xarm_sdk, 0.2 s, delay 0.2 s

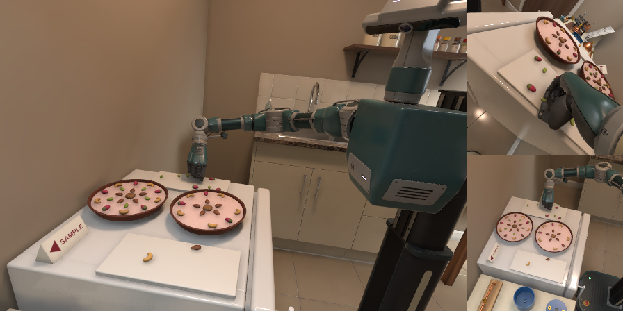R 560 -280 9, 0 -1 -100, -20 98 -1, 0, tips 17 35 106, 19 56 109, 6 43 74, -10 40 66, -22 39 59. Base. Camera 369 579 432, 7 -94 -33, -99 -11 9
arm.set_servo_cartesian([559.6, -279.6, 9.1, -179.3, -0.4, -168.4])
arm.set_gripper_position(0)
arm.move_thumb(17.2, 34.5, 106.5)
arm.move_index(18.6, 55.9, 108.5)
arm.move_middle(5.9, 43.2, 73.8)
arm.move_ring(-9.6, 39.9, 66.4)
arm.move_little(-21.7, 38.8, 59.2)
base.move(0.0, 0.0, 0.0)

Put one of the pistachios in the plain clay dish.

arm.set_servo_cartesian([551.0, -263.8, 20.0, -179.4, -0.4, -168.9])
arm.set_gripper_position(4)
arm.move_thumb(18.2, 36.9, 104.3)
arm.move_index(19.7, 53.0, 106.7)
arm.move_middle(5.9, 43.3, 69.2)
arm.move_ring(-9.6, 40.5, 61.8)
arm.move_little(-20.7, 39.8, 56.2)
base.move(0.1, -0.1, 0.0)
